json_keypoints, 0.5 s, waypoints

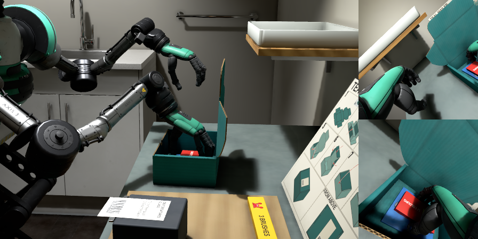R 561 9 831, 0 0 -100, 100 -9 0, 68, tips 15 5 125, 21 88 126, 4 89 125, -12 89 122, -26 87 110. L 549 250 983, 25 -5 -97, -95 20 -25, 46, tips 15 -16 124, 21 -77 125, 4 -78 125, -13 -78 121, -28 -80 109. Base. Camera 583 -1133 1245, -4 96 -26, 100 5 1
{"right": {"points": [560.8, 9.2, 951.3, 517.0, 12.9, 831.2, 605.1, 4.9, 831.4], "thumb": [15.4, 4.9, 124.6], "index": [21.3, 88.0, 125.8], "middle": [4.2, 88.6, 125.4], "ring": [-12.3, 89.0, 121.8], "little": [-26.3, 87.0, 109.7]}, "left": {"points": [519.2, 255.6, 1099.0, 517.2, 256.8, 974.6, 579.9, 243.6, 991.1], "thumb": [14.8, -16.2, 123.9], "index": [21.2, -77.2, 125.0], "middle": [4.1, -77.6, 125.0], "ring": [-12.7, -78.3, 121.4], "little": [-27.8, -79.6, 108.9]}, "base": [0.0, 0.0, 0.000]}

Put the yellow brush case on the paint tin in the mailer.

{"right": {"points": [557.1, -13.9, 1011.8, 513.4, -10.2, 891.7, 601.3, -18.2, 891.9], "index": [21.3, 87.8, 125.8], "middle": [4.3, 88.7, 125.4], "ring": [-12.3, 89.7, 121.8], "little": [-27.1, 90.4, 108.3]}, "left": {"points": [519.2, 255.6, 1099.0, 517.0, 256.8, 974.5, 580.1, 243.4, 991.1], "thumb": [14.8, -15.9, 123.9], "index": [21.2, -77.4, 125.0], "middle": [4.1, -77.2, 124.8], "ring": [-12.7, -78.9, 121.4], "little": [-27.3, -80.4, 109.0]}}
